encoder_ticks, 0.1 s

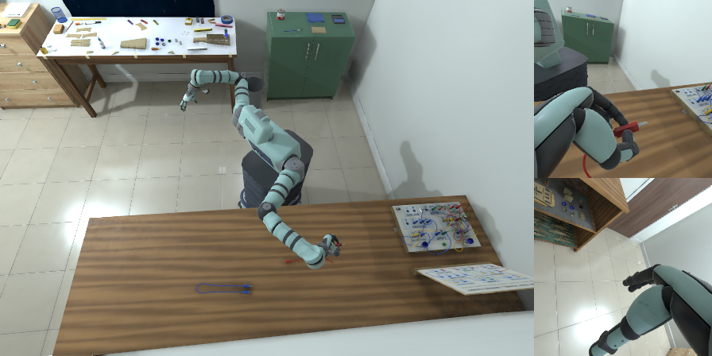R joints -62 56 99 122 132 -89 15, 244 -551 192, -1 -15 -99, 100 -1 -1, 81, tips 13 -10 103, 18 89 104, 3 90 105. L joints 113 35 94 80 -8 111 -64, 264 639 237, -52 62 -59, 66 73 18, 2, tips 15 -27 90, 16 -45 92, 5 -38 53. Torso joints 118. Base. Camera 775 614 1389, -38 -33 -86, -72 69 5
1347,2685,3171,3435,3548,1038,2216,81,13,-10,103,18,89,104,3,90,105,3334,2452,3119,2960,1956,3314,1318,2,15,-27,90,16,-45,92,5,-38,53,118,0,0,2048

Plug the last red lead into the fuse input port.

1347,2685,3171,3435,3549,1038,2215,81,13,-10,103,18,89,104,3,90,105,3351,2434,3038,3014,1951,3239,1314,0,17,-48,77,21,-24,74,5,-38,53,118,0,0,2048
